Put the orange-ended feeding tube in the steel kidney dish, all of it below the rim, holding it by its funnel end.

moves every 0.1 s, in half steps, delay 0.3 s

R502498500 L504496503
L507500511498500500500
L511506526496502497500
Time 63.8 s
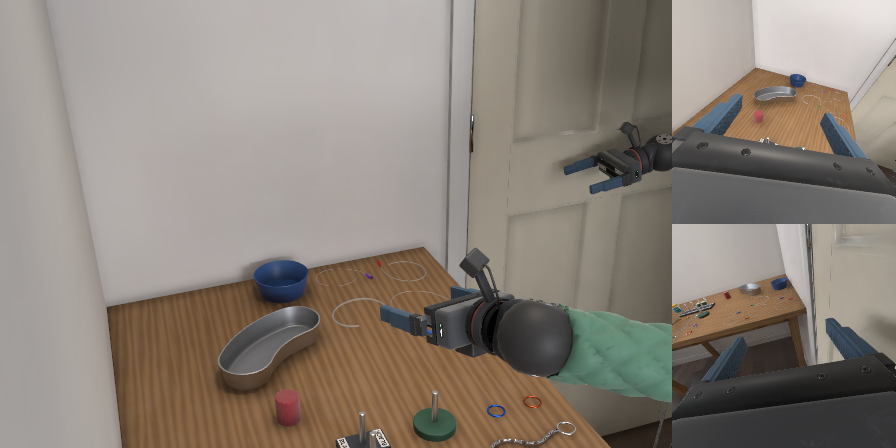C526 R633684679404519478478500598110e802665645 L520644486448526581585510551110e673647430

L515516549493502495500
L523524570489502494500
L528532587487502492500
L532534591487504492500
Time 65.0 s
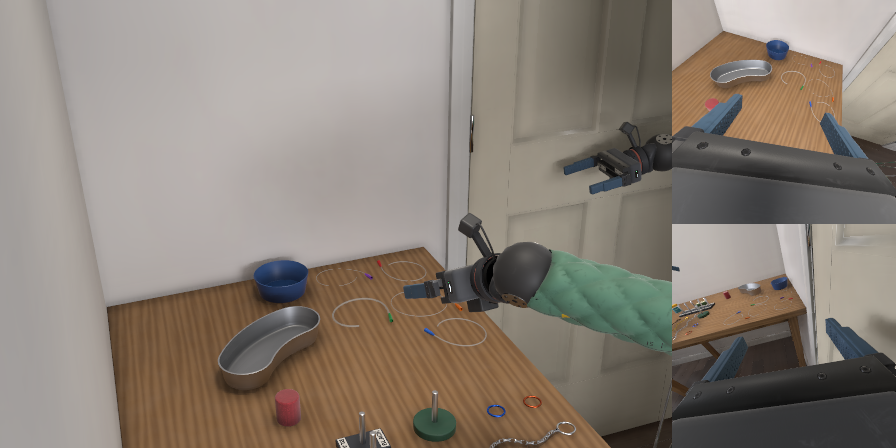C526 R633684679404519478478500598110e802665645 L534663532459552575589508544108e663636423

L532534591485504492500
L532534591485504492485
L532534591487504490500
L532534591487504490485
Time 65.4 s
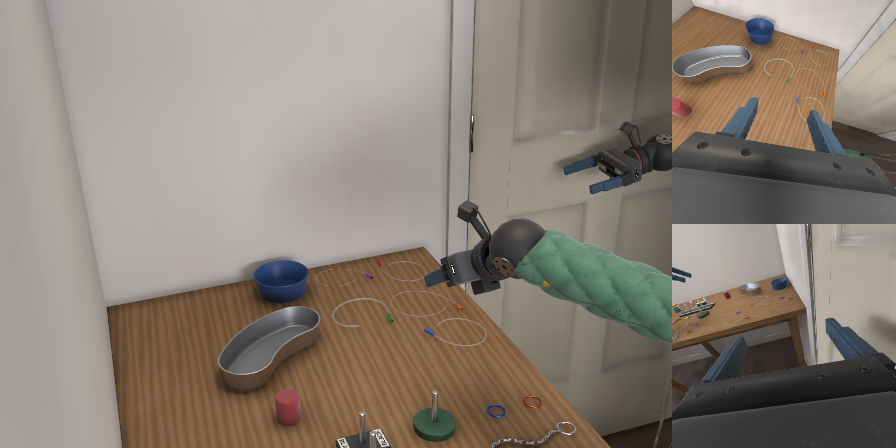C526 R633684679404519478478500598110e802665645 L541672553464563569591507541069e653642430

L532536593485504492500
L530538591485504492489
L530542589485502490500
L528546587485502490500
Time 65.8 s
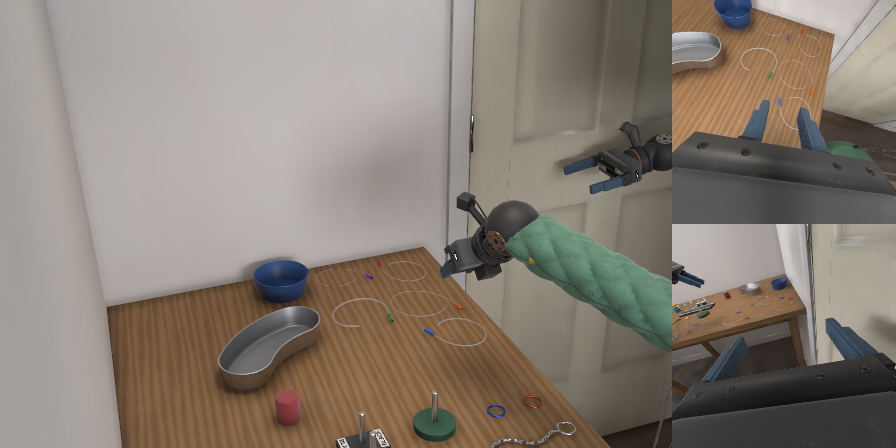C526 R633684679404519478478500598110e802665644 L547681573471572563593504538039e645655444

L525554582485504492500e469544576
L523562580487504492500e471540577
R502498500 L517564569489504492500e502554587
L512570560493502495500e545576613
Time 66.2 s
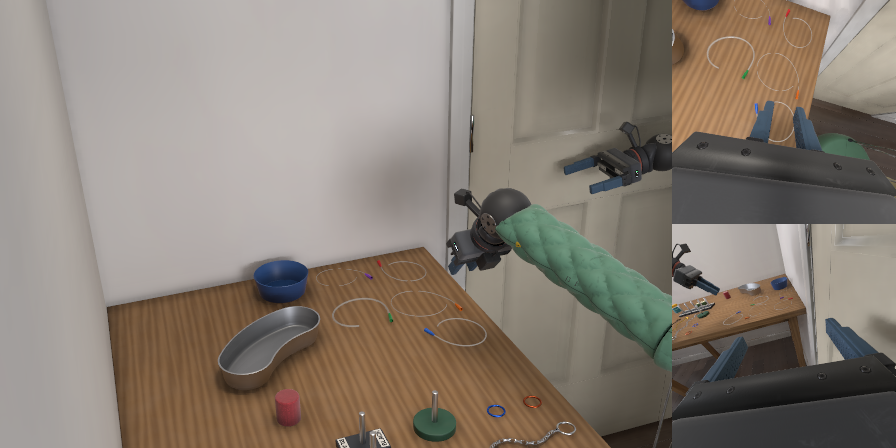C526 R633684679404519478478500598110e802665644 L553692592478580555594502535028e639667462

L508562544494500497500e564572608
L504548527e557550583
L500528512e536526547
Le513510520
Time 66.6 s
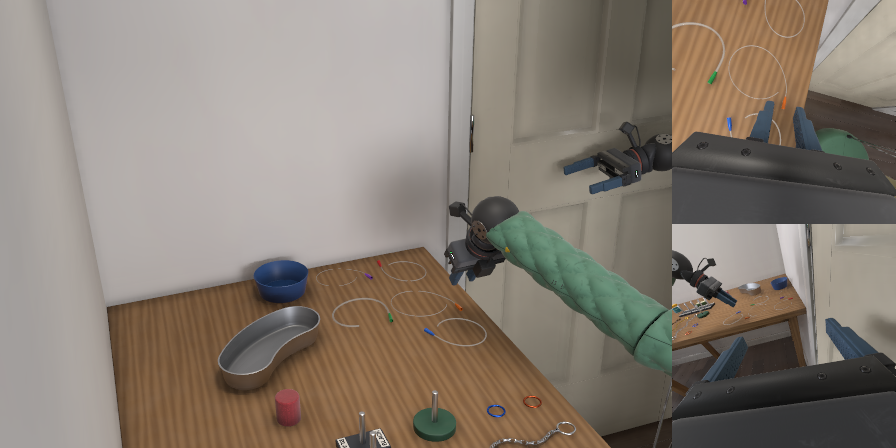C526 R633684679404519478478500598110e803665644 L555707605482584551594500533028e645681483

hold
hold
hold
hold
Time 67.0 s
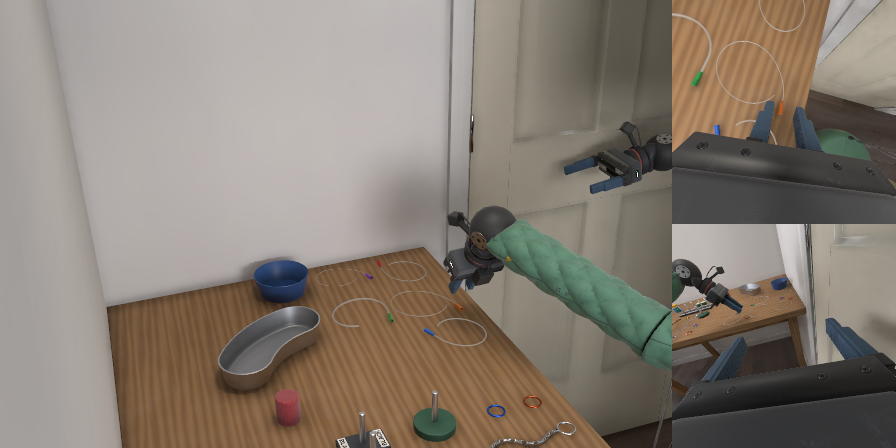C526 R633684679404519478478500598110e802665644 L555711607482585550594500533028e650684489

hold
L504494501
hold
hold
L502500500
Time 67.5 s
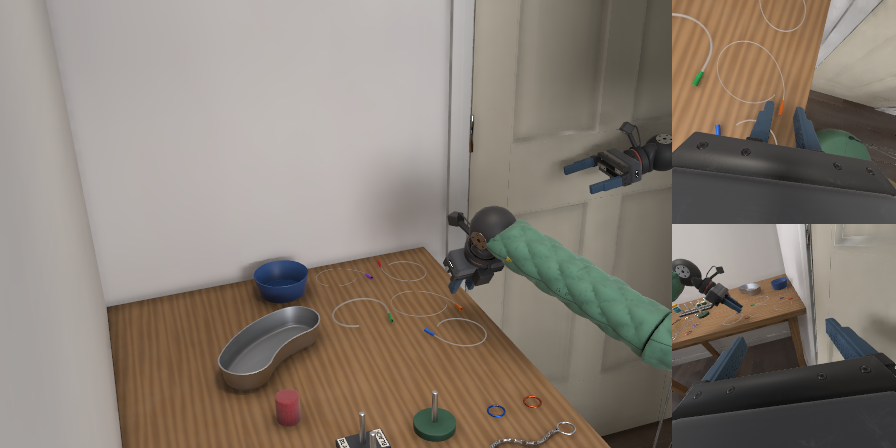C526 R633684679404519478478500598110e802665644 L555711607482585550594500534028e650684489

L499516504
L497532510502500500500
L496540512
L499542510
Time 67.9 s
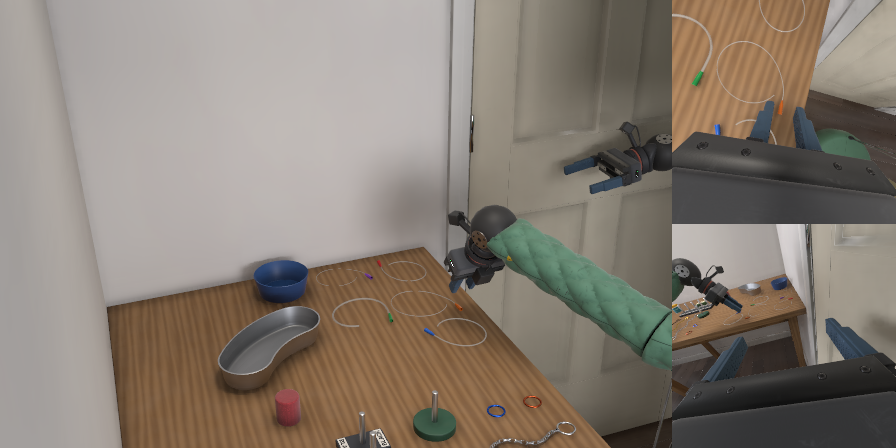C526 R633684679404519478478500598110e802665644 L555711607482585550594500534028e650685490

L499534504
L500522502
L502512500
hold
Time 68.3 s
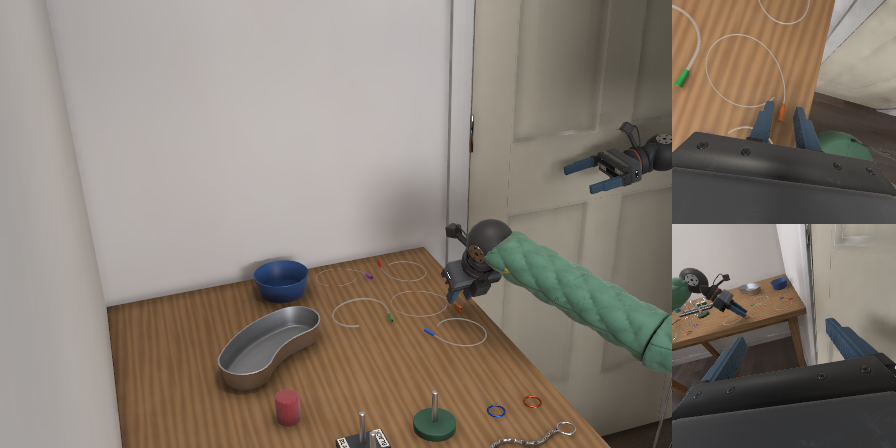C526 R633684679404519478478500598110e802665644 L554720609482584551594500533028e652686493

L502498498500500500478
hold
hold
hold
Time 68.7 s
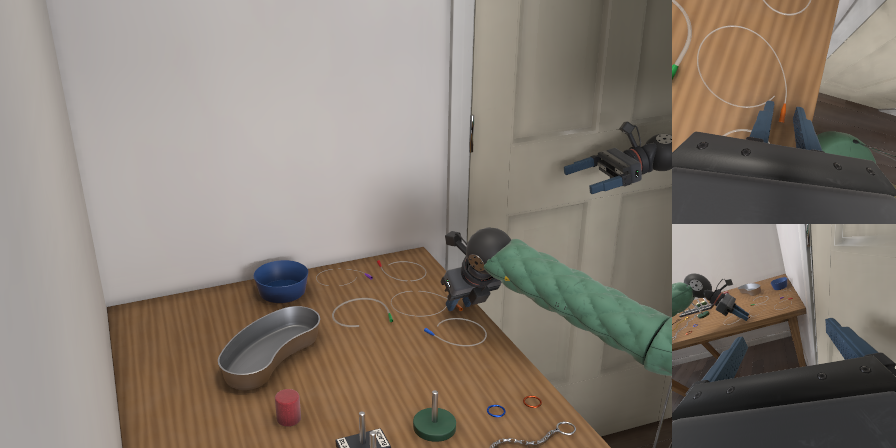C526 R633684679404519478478500598110e802664644 L554723609482584551594500533028e653686493

hold
L500498500500500500497
L500498500500500500504
hold
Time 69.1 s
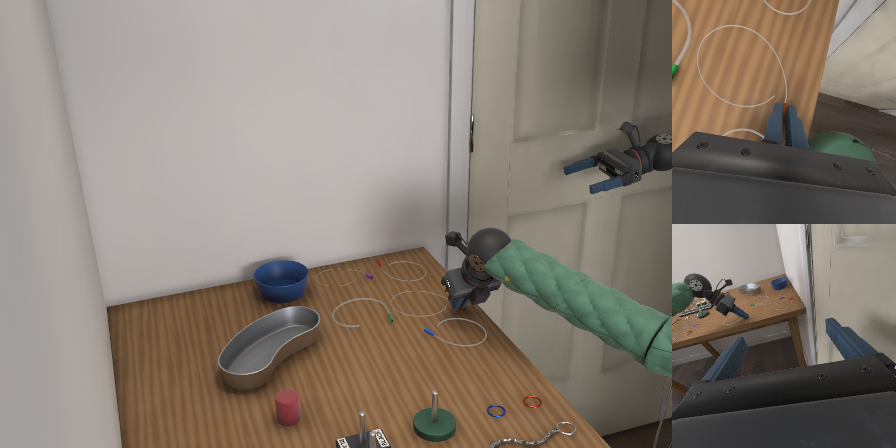C526 R633684679404519478478500598110e802665644 L554723609482584551594500533006e653686493

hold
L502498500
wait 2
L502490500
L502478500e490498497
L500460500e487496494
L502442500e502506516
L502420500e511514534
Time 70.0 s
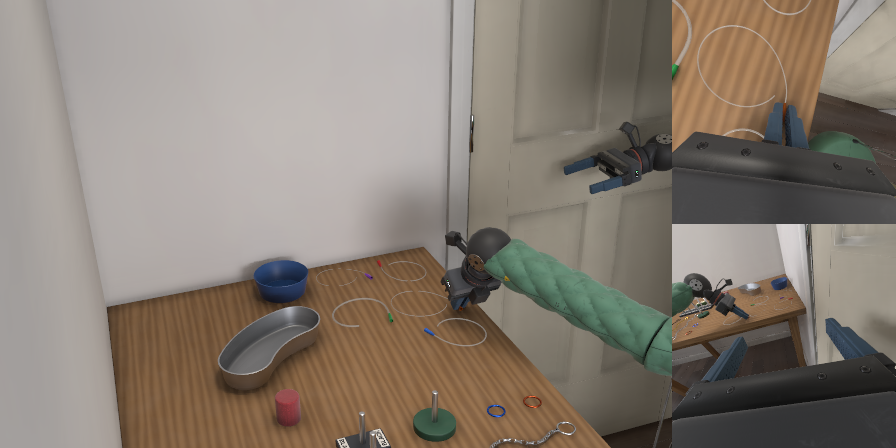C526 R633684679404519478478500598110e802665644 L554721609482584551594500533006e652686493

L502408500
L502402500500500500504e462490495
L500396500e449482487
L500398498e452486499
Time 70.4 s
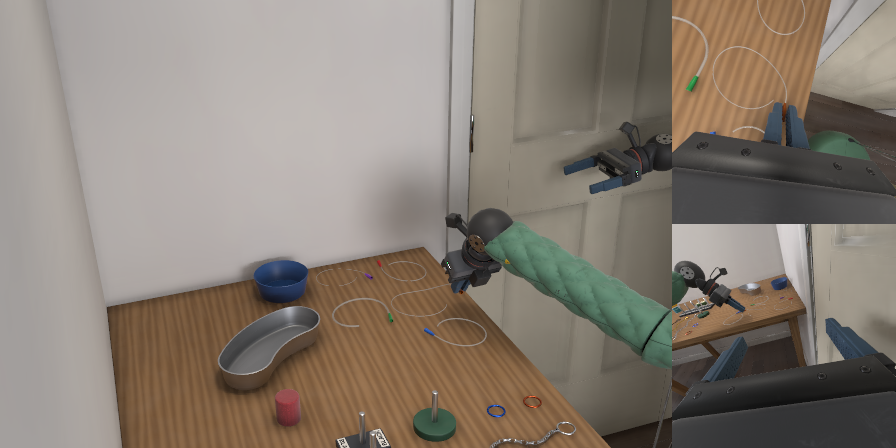C526 R633684679404519478478500598110e803665644 L554707609482584551594500534007e652687497

L502398498e456490510
L502398500e454490514
L502394500e449488517
L500394500e445488521
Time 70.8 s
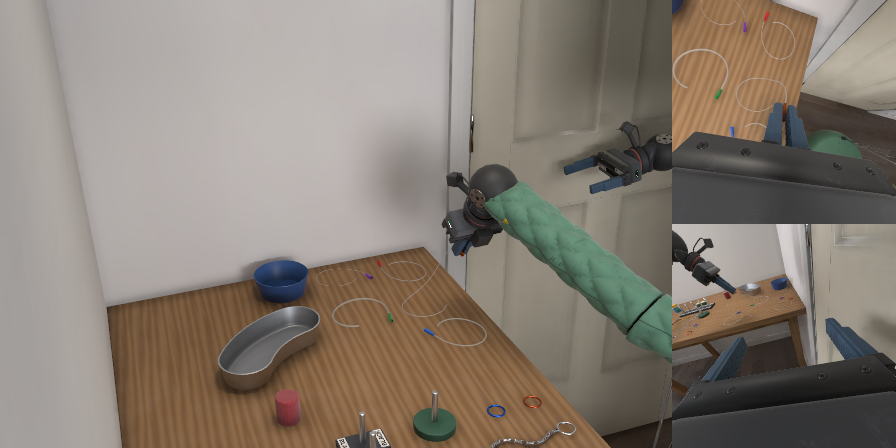C526 R633685679404519478478500598110e802665644 L554685609482584551594500534006e642684495

L498396500e442486524
L491398495e438482524
L481396489e430476523
L474400484500498500500e428472522
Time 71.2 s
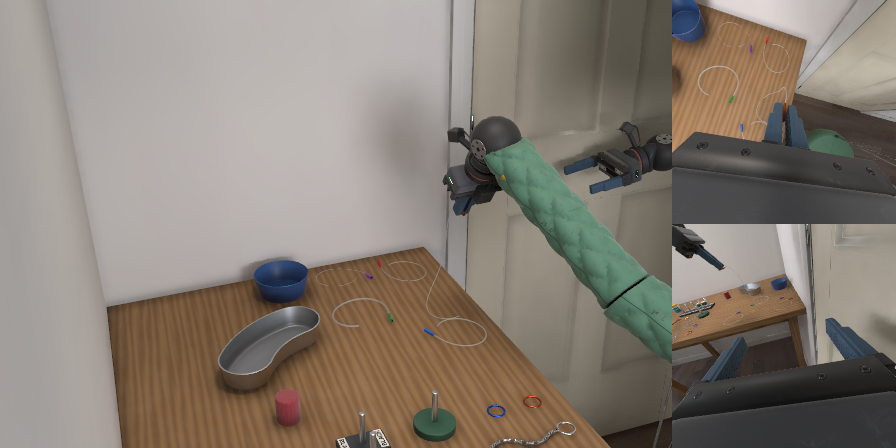C526 R633684679404519478478500598110e803665644 L554663609482584551594500534006e631682500

L463402477e427468520
L453414471e430466512
L444430468e439466504
L435452463e450468493
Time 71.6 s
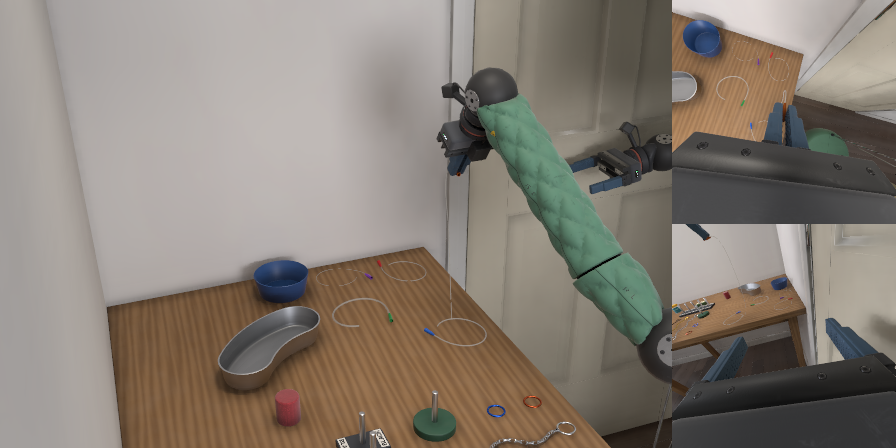C526 R633684679404519478478500598110e803664644 L549641606481584551594500535006e615675504

L427470456502500500500
L420486453
L418494452
L418496452
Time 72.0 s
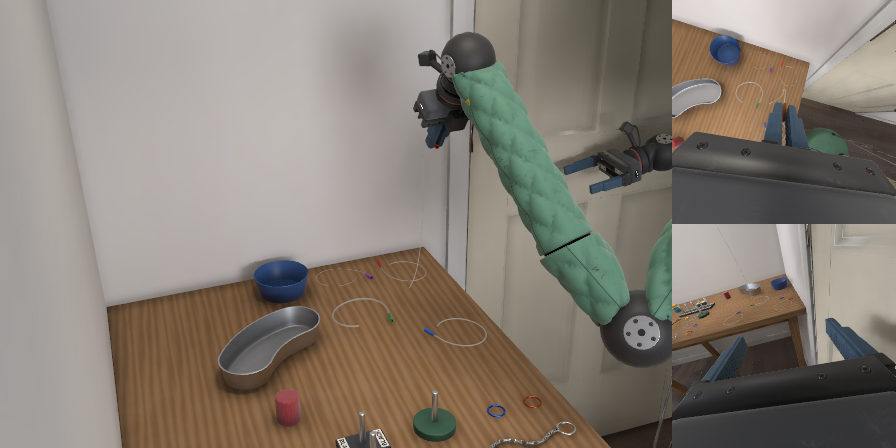C526 R633684679404519478478500598110e803664644 L535628599482584551594500534006e604668503

L416496450
L416498452
L414496452
L416496452
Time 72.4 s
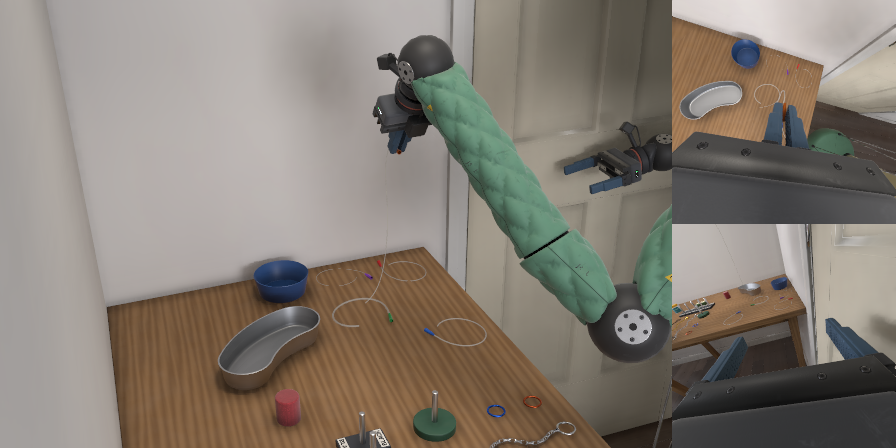C526 R633684679404519478478500598110e803664644 L516627588482584552594499534006e598663499

L418496452
L416496450e468464485
L416494452
L420496453500498502500
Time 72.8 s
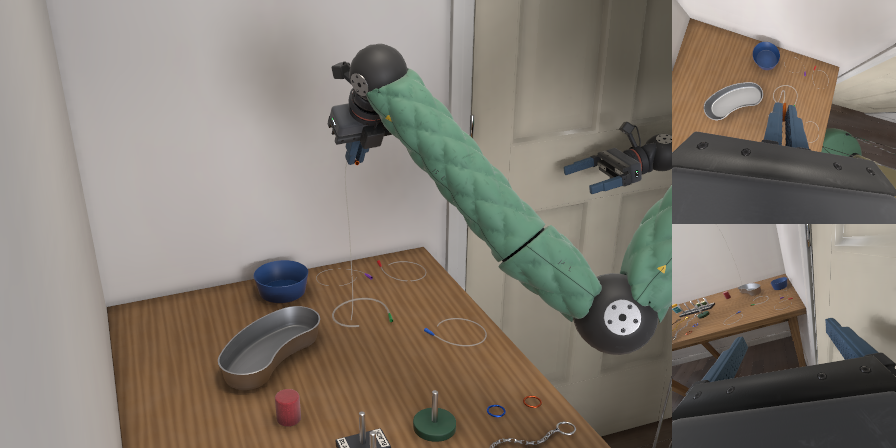C526 R633684679404519478478500598110e803664644 L497627577482584552594499534006e592656497

L421496455
L427494460
L436496465500500502500
L446496468
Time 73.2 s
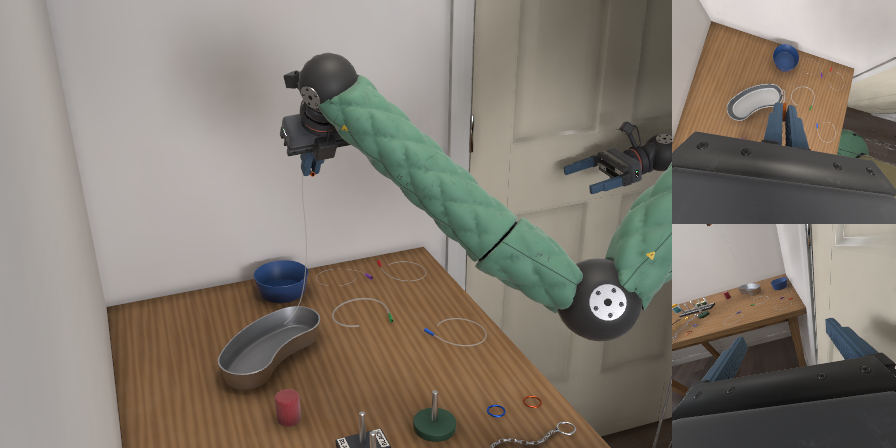C526 R633684679404519478478500598110e803664644 L478627566482583552594499535006e584648495

L453496473
L464496481
L472494484
L483496490
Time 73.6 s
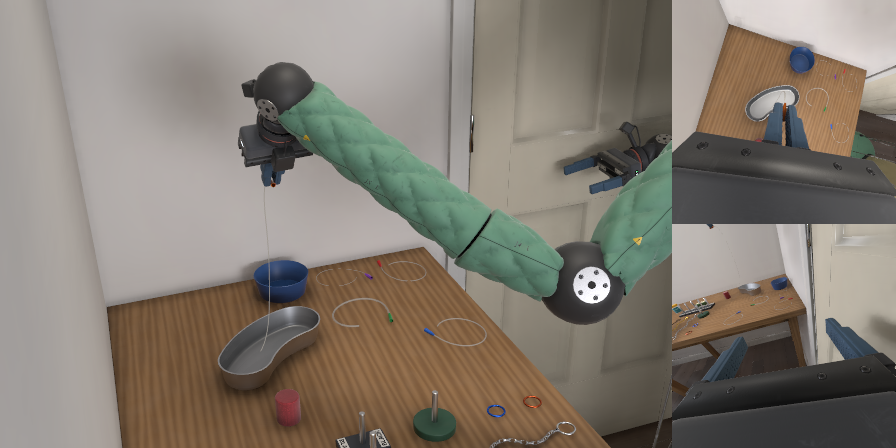C526 R633684679404519478478500598110e803664644 L464627558481583552594499535006e578641495

L491496495
hold
hold
hold
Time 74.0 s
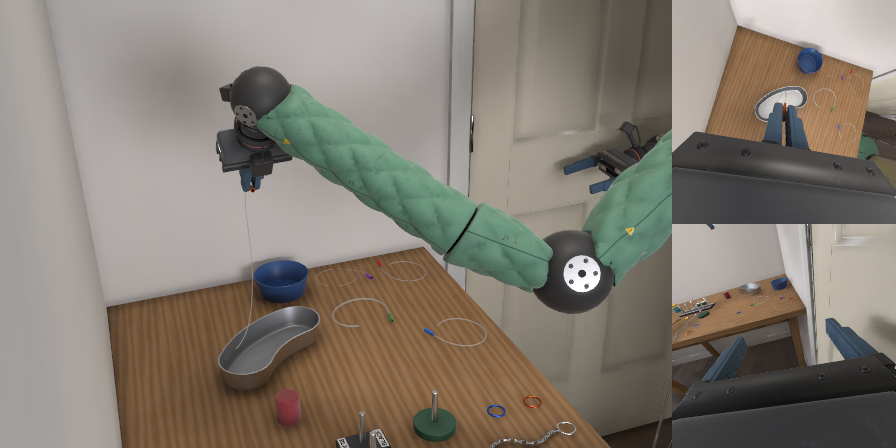C526 R633684679404519478478500598110e803664644 L457627555481583552594500535006e576639496

hold
hold
L504494503
L503494505
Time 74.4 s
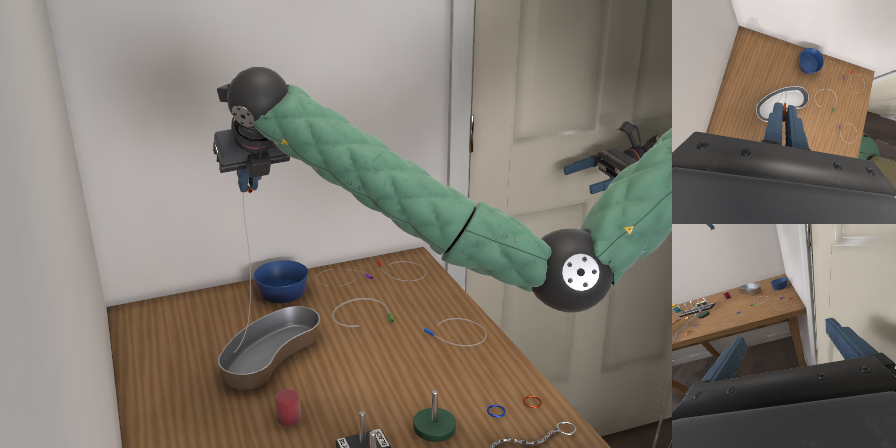C526 R633684679404519478478500598110e803664644 L457627555481583552594500535006e576638496

hold
hold
L504496501
hold
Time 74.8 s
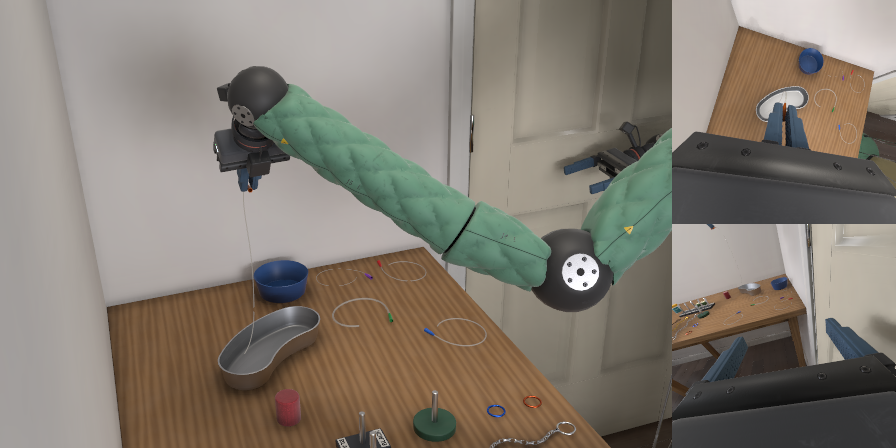C526 R633684679404519478478500598110e803664644 L457627555481583552594500535006e576638496

hold
hold
hold
hold
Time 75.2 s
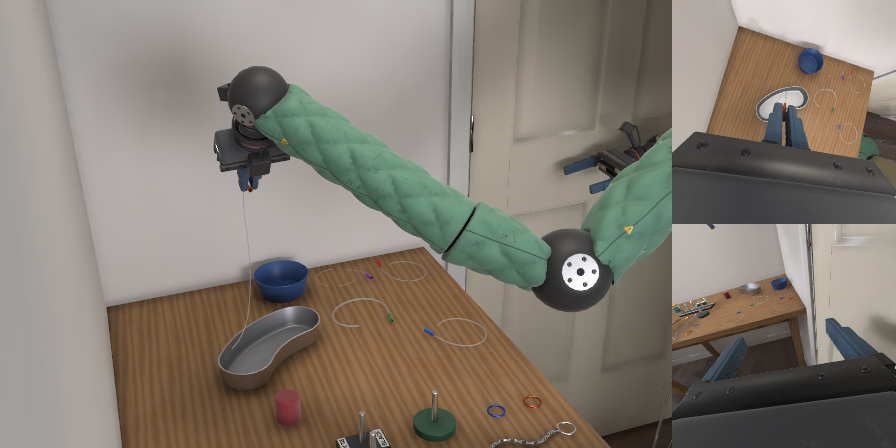C526 R633684679404519478478500598110e803664644 L457627555481583552594500535006e576638496

hold
hold
hold
hold
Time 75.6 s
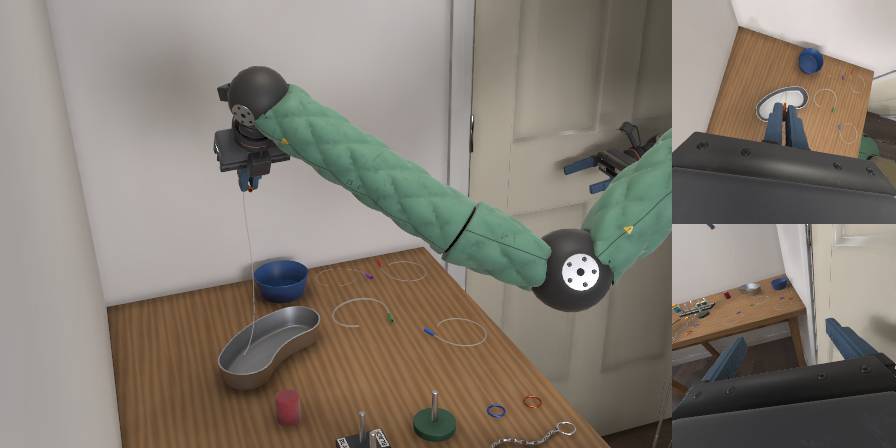C526 R633684679404519478478500598110e803664644 L457627555481583552594500535006e576638496

hold
hold
hold
hold
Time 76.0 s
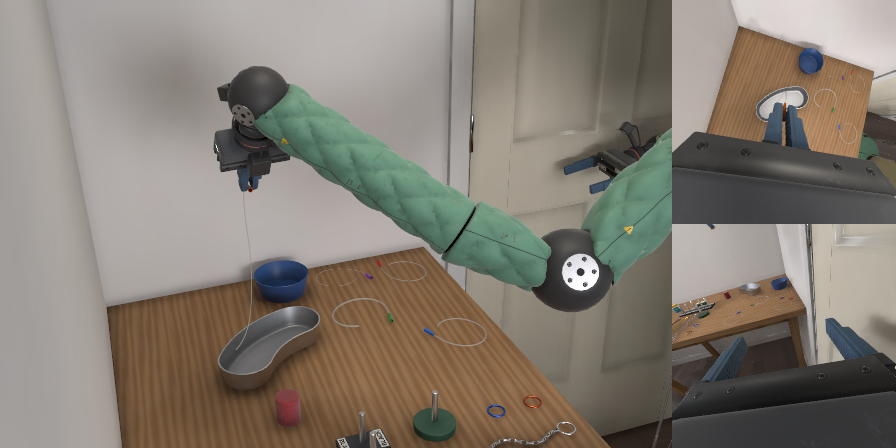C526 R633684679404519478478500598110e803664644 L457627555481583552594500535006e576638496

hold
hold
hold
hold
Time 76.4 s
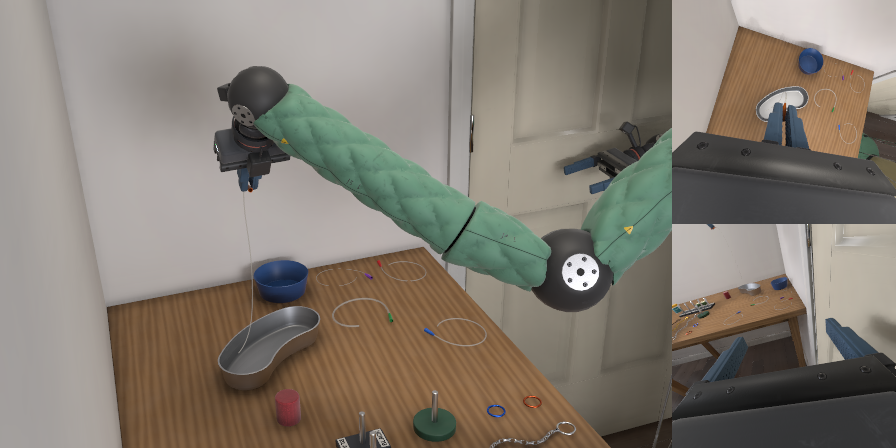C526 R633684679404519478478500598110e803664644 L457627555481583552594500535006e576638496

hold
hold
hold
hold
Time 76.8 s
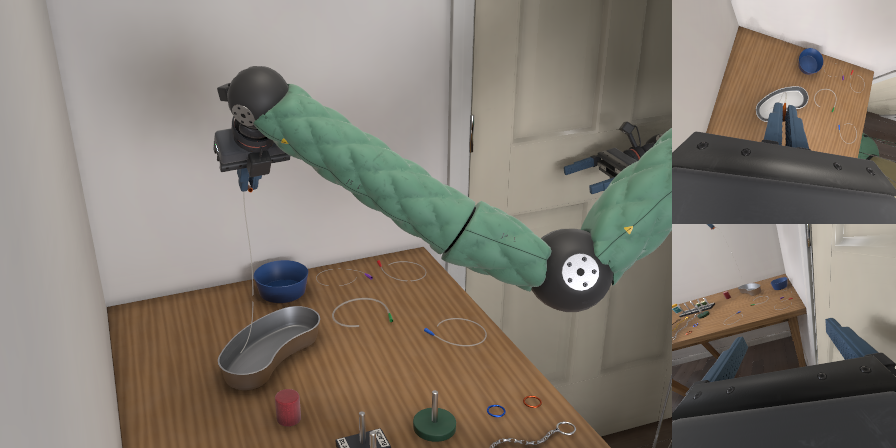C526 R633684679404519478478500598110e803664644 L457627555481583552594500535006e576638496

L499510506
L494526513502500502500
L492544517
L491558519
L498568518
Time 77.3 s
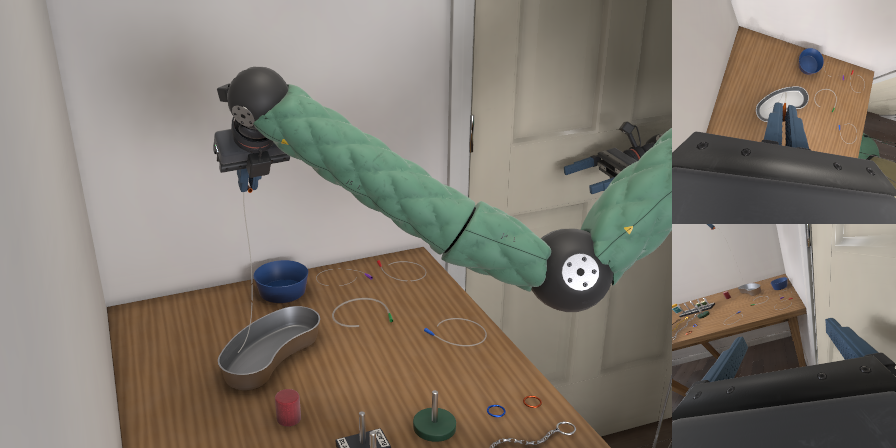C526 R633684679404519478478500598110e803664644 L457629555481583552594500535006e576640497

L504574515e515522506
L511578512
L513576508
L513578508
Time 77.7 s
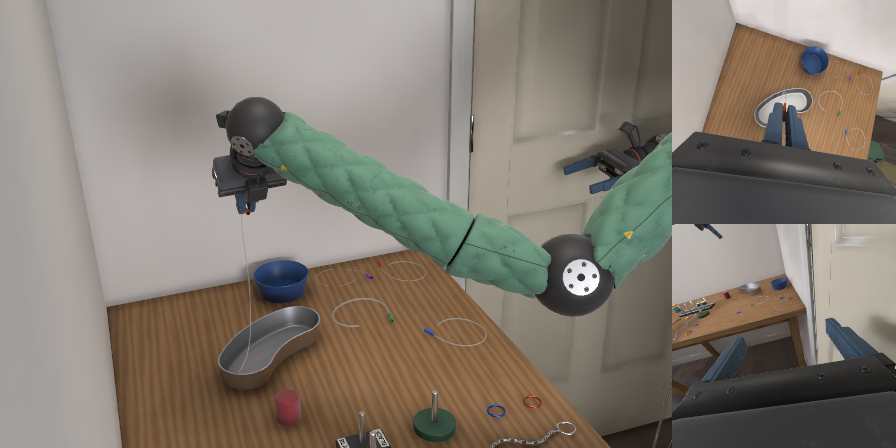C526 R633684679404519478478500598110e803664644 L455643559480583553594500535006e579644499

L509578505
L507580505
L504578503500502500500
L500580502
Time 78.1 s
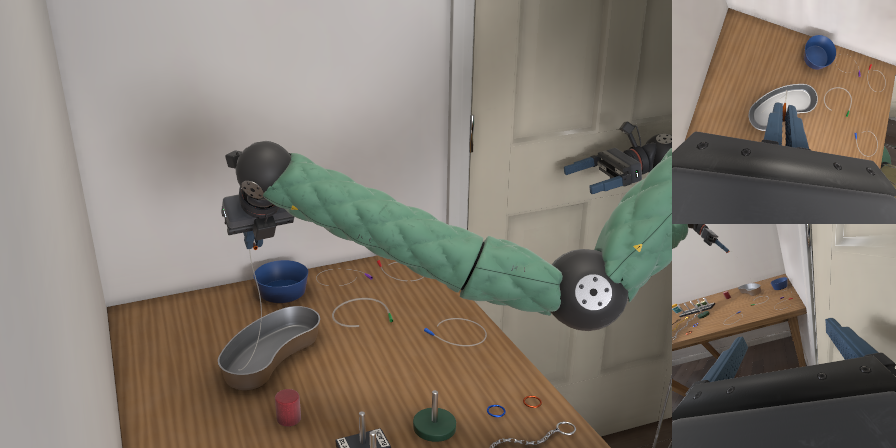C526 R633684679404519478478500598110e803664644 L457661561480583553594500535006e585651500

L495578503
L492576503
L488574502e491498519
L485572504
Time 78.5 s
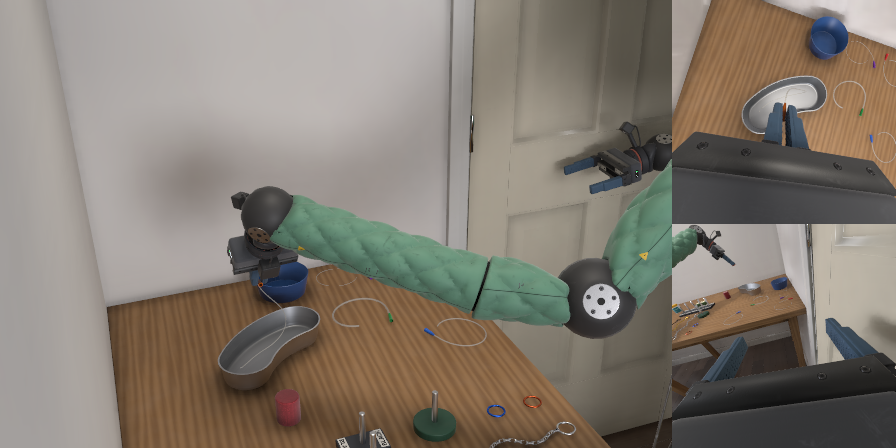C526 R633684679404519478478500598110e803664644 L457680561481582553594500534006e588655503

L483570504
L483566504
L482564501
L486558502
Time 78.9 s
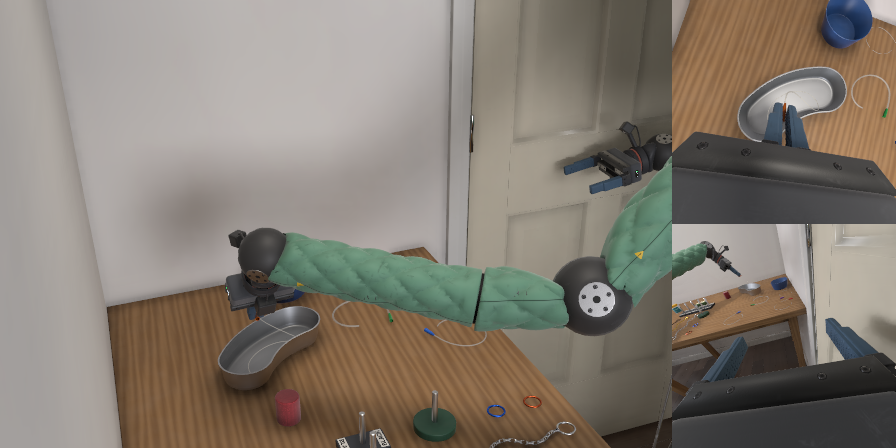C526 R633684679404519478478500598110e803664644 L453697562481582553594500533006e587655507

L490554503
L494546501
L498538502
L502526502
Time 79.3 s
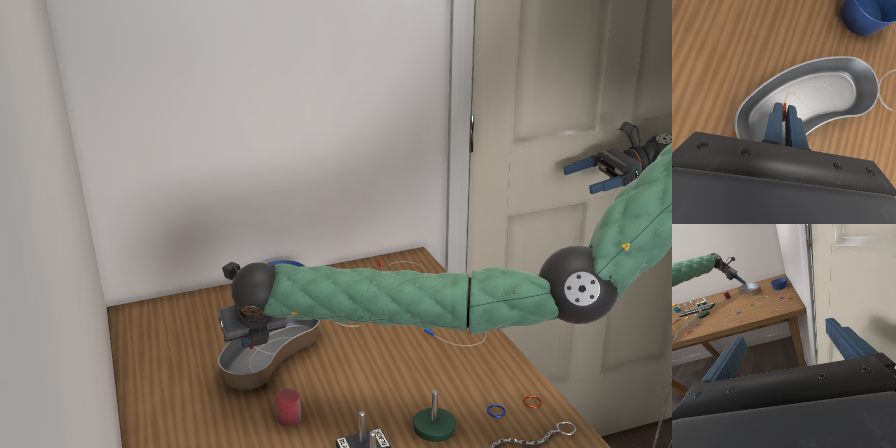C526 R633684679404519478478500598110e803664644 L449712562481582553594500534006e583653513

L502514500
L502504500500502500500
hold
L502496500
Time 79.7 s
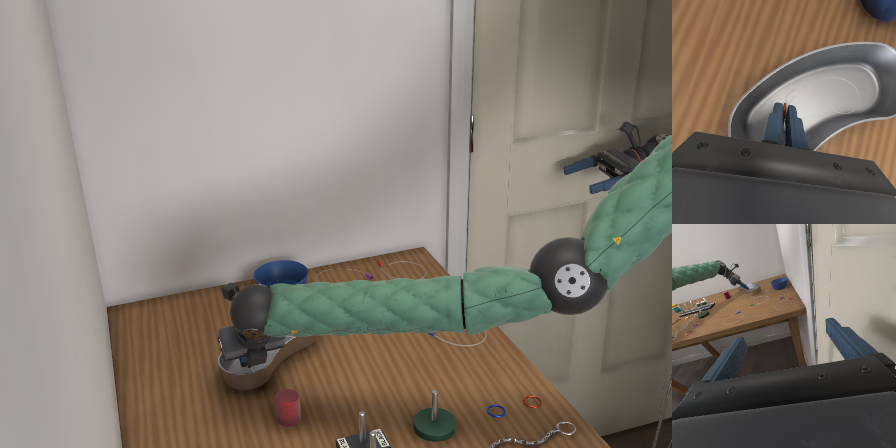C526 R633684679404519478478500598110e803664644 L448720562481583553594500534006e582652516

hold
hold
hold
L502494500
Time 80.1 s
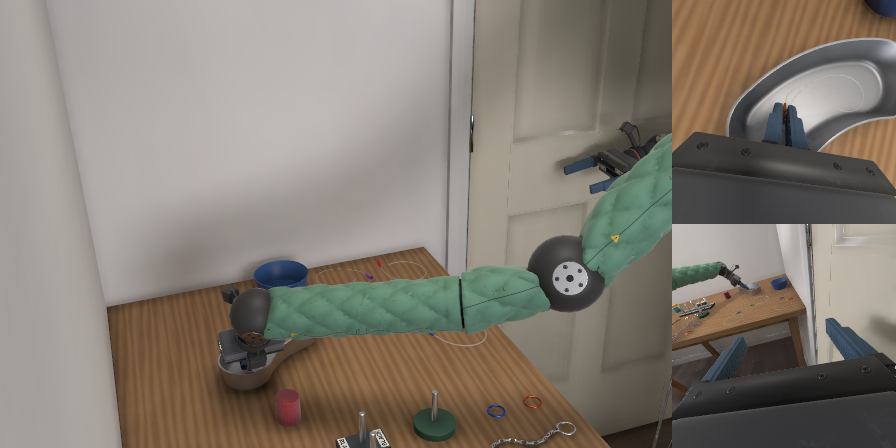C526 R633684679404519478478500598110e803664644 L448721562482582553594500533006e581652517

hold
hold
hold
L502494500498500500514
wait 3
L504488503
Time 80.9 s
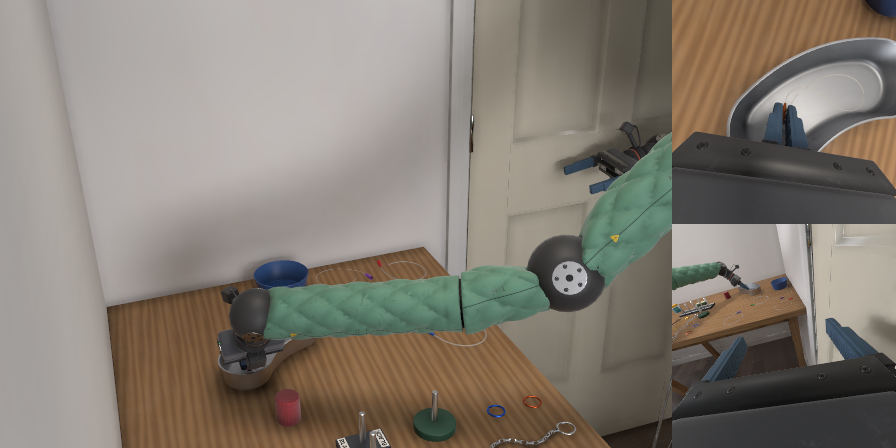C526 R633684679404519478478500598110e803664644 L448721562482583553594500533017e581652517

L504472503
L504450499
L505428495
L508410489502500500539e502496470
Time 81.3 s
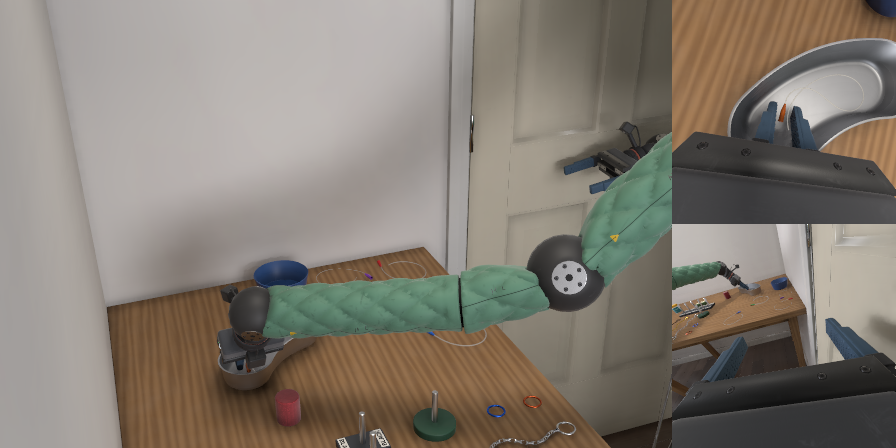C526 R633684679404519478478500598110e803664644 L448719562482583553594500533020e582652516

L511400479e502494460
L512404471500500500500
L512412471
L511424475
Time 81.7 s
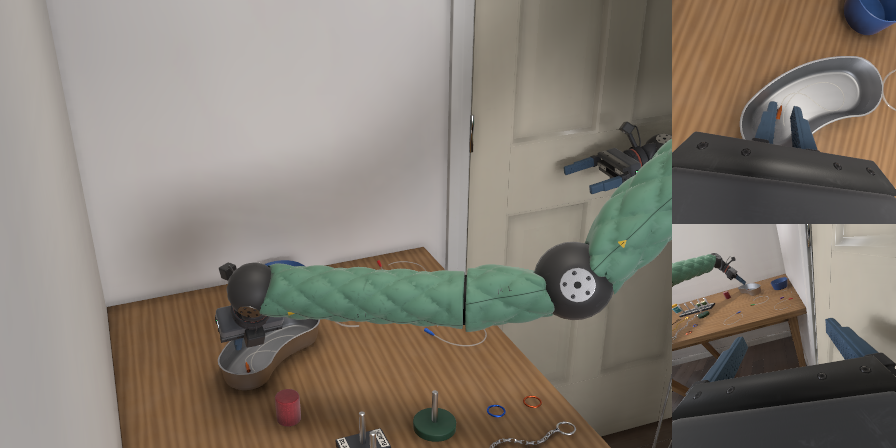C526 R633684679404519478478500598110e803664644 L449703560481583553594500533035e584653508

L511448481
L506466489
hold
hold
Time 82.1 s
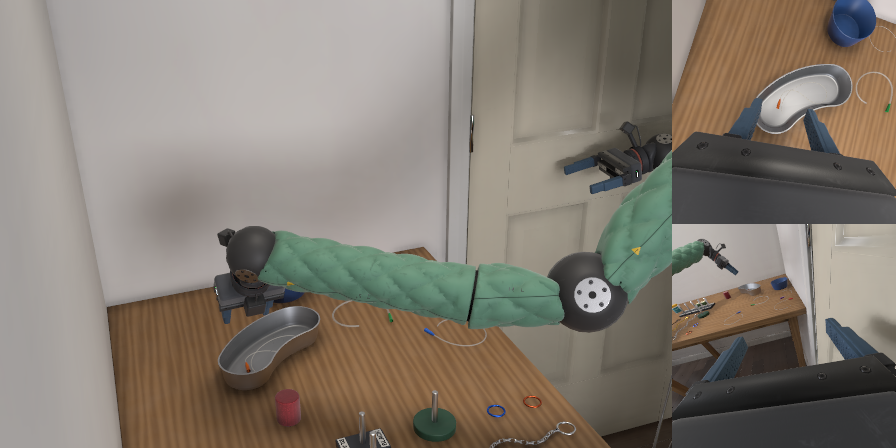C526 R633684679404519478478500598110e803664644 L451686554481583553594500533059e585652501

hold
L504496501
hold
hold
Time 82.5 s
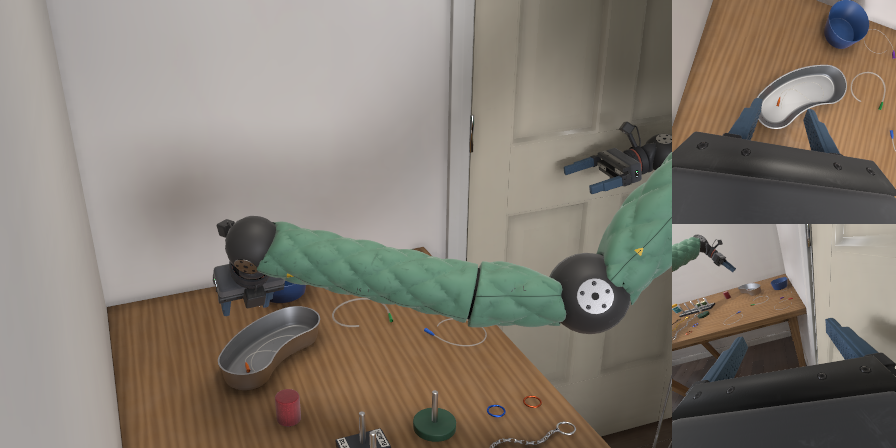C526 R633684679404519478478500598110e803664644 L451684553481583553594500533059e585651501

L504496501
hold
hold
hold
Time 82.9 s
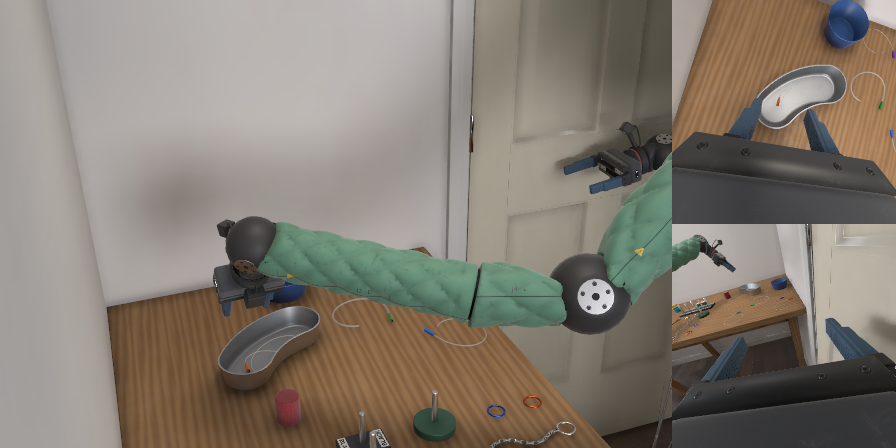C526 R633684679404519478478500598110e803664644 L451684553481583553594500533059e585651501

L504496503
hold
hold
hold
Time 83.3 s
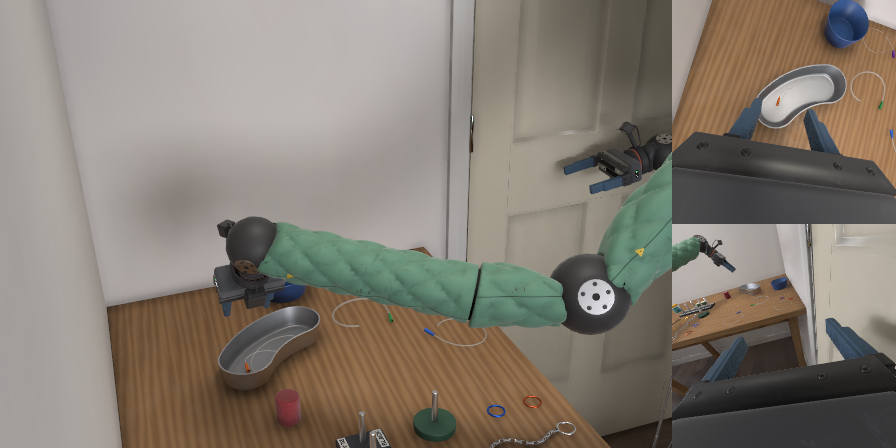C526 R633684679404519478478500598110e803664644 L451684553482583553594500533059e585651501

hold
hold
hold
hold
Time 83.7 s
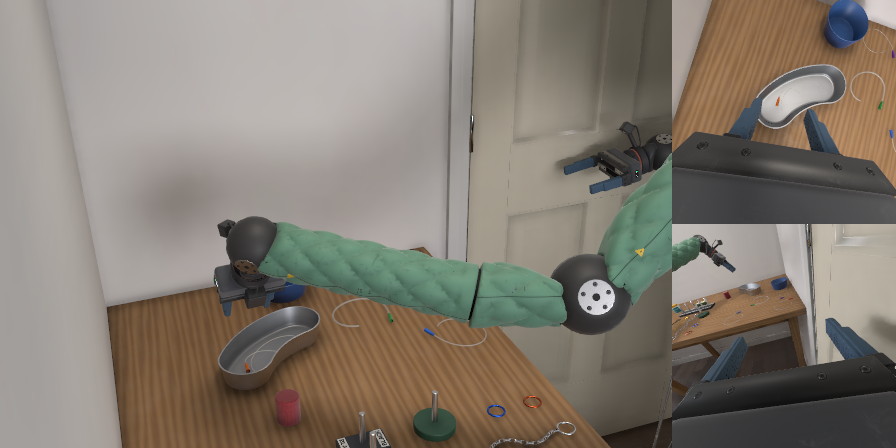C526 R633684679404519478478500598110e803664644 L451684553482583553594500533059e585652501

hold
hold
hold
hold
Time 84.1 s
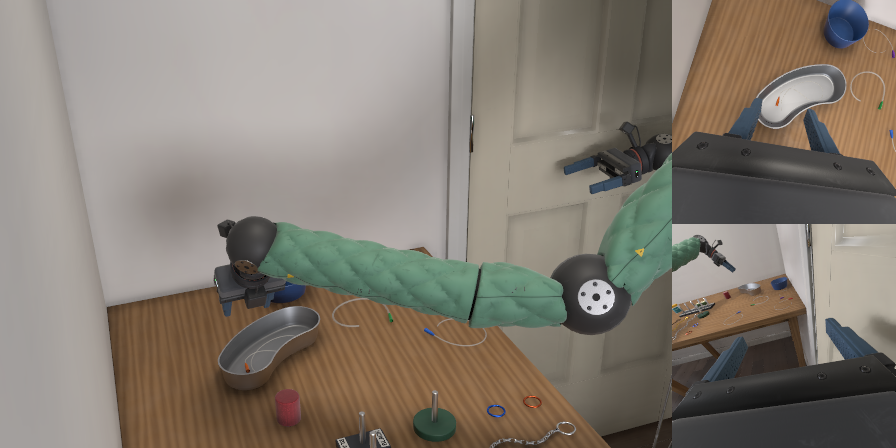C526 R633684679404519478478500598110e803664644 L451684553482583553594500533059e585652501

hold
hold
hold
hold
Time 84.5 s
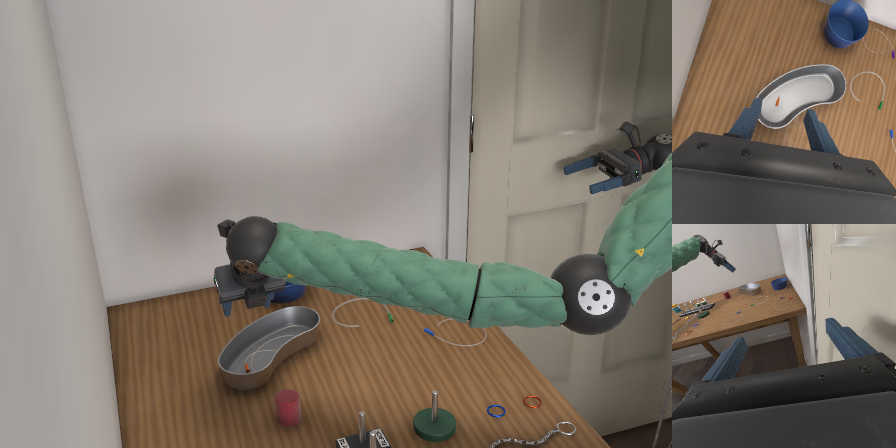C526 R633684679404519478478500598110e803664644 L451684553482583553594500533059e585652501

hold
hold
hold
hold
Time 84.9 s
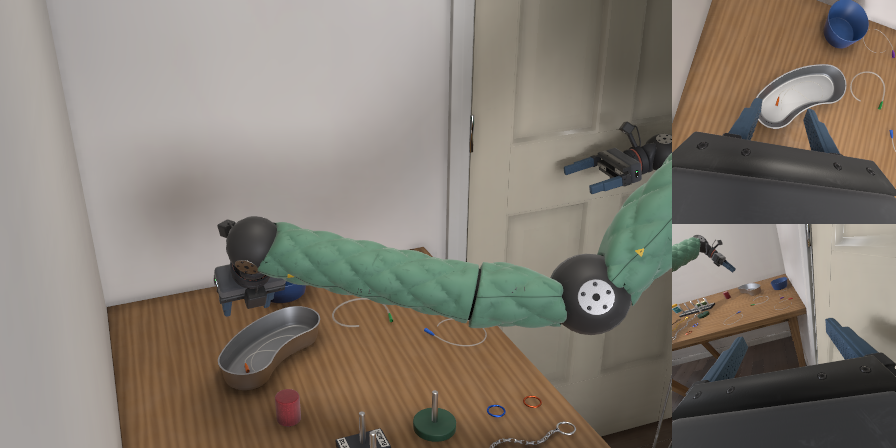C526 R633684679404519478478500598110e803664644 L451684553482583553594500533059e585652501

hold
hold
hold
